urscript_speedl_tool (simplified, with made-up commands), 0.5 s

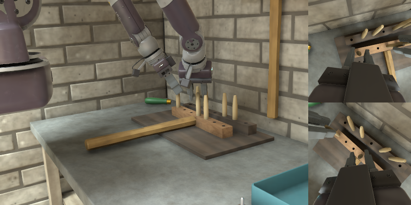R 126 239 1055, 12 85 52, 97 0 -23, 30. L 69 239 1174, 52 85 3, 6 0 -100, 30. Base. Camera 348, -1 23 97, 100 5 0

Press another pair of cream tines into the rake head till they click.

right: speedl(in_tool([0.022, 0.125, -0.070, -0.10, 0.00, 0.15]), a=5)
right: rq_move(173)
left: speedl(in_tool([0.101, 0.010, -0.025, -0.05, -0.01, 0.08]), a=5)
left: rq_move(174)
set_base([0.000, 0.000, 0.000])
